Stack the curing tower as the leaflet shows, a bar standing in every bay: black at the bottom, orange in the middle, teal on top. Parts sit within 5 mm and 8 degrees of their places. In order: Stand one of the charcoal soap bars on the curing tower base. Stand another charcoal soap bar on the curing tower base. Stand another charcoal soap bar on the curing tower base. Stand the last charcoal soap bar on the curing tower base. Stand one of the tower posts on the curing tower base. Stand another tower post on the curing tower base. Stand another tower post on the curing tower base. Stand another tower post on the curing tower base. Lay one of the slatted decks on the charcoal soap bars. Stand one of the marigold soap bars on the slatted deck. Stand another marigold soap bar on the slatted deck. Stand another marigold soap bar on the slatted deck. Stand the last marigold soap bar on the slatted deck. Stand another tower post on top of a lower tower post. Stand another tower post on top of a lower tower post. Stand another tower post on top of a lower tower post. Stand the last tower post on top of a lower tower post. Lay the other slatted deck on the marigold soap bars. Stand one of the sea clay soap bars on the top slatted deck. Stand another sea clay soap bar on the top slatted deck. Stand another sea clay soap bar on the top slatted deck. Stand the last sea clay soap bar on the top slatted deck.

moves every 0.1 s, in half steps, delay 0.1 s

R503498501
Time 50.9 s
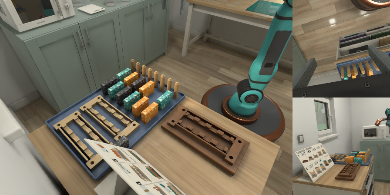C545 R536580492500600500571500429110

R496500490
R488506477500500500460
R476520454500500500460
R462538432500498500460
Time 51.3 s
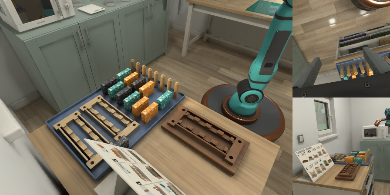C545 R535581490500600500571500429078

R451552415500498500472
R443562406
R441566403
R441568403499498503500
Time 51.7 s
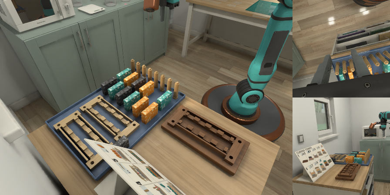C545 R526590475501600500571500430042

R442568402
R442568402
R442570402498498501500
R441570403
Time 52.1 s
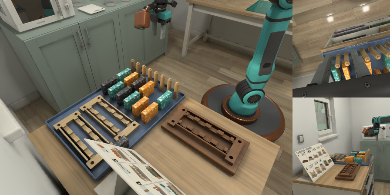C545 R516602459500600501572500430042

R442572404
R442572404
R443572403498498501500
R443574403
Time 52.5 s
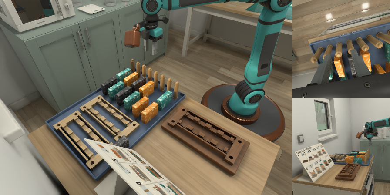C545 R505615442500600500572500431042

R444574408
R446574411
R455566425
R468552442
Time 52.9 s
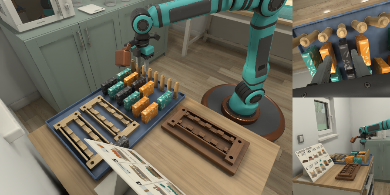C545 R496628426500600500573500431042

R480532465
hold
R498502494
R502496499500498500500
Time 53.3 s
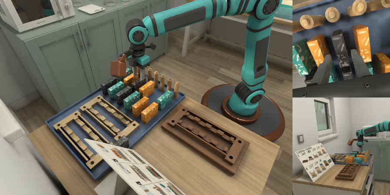C545 R492634420500600500573500431042

hold
hold
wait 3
R506494501
hold
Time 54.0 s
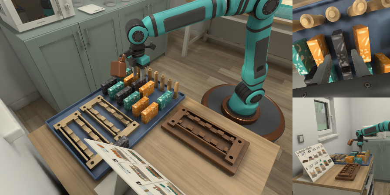C545 R492634420500600500573500432042

hold
hold
hold
R502512499
R502528499500498500500
